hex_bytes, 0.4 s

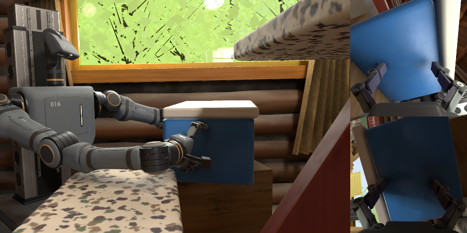R 72 173 872, 54 4 84, -24 96 11, 106. L 203 174 1267, -27 -4 -96, -27 -96 11, 106. Camera 696, 0 10 100, 100 2 0

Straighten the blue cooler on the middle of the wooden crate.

78F8308AC8137BF81B0188267F48AE7E8822800000
